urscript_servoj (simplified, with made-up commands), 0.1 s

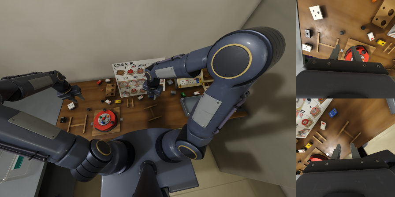R joints -41 26 -20 117 -13 48 69, 367 -91 1028, 0 0 -100, -60 -80 0, 31. L joints 31 28 10 94 -29 54 8, 446 409 986, 0 0 -100, 25 -97 0, 38. Torso joints 592. Base. Camera 38 -9 1589, 49 -8 -87, -16 -99 0
right: servoj([-0.7140, 0.4484, -0.3448, 2.0371, -0.2355, 0.8293, 1.2016])
right: rq_move(183)
left: servoj([0.5459, 0.4864, 0.1715, 1.6473, -0.5054, 0.9356, 0.1374])
left: rq_move(166)
set_torso([0.592])
set_base([0.000, 0.000, 0.0000])

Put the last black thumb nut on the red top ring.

right: servoj([-0.6057, 0.3702, -0.3597, 2.0169, -0.2693, 0.8890, 1.0044])
left: servoj([0.5304, 0.5155, 0.1278, 1.6466, -0.4935, 0.8965, 0.2776])
set_base([0.000, 0.000, 0.0001])
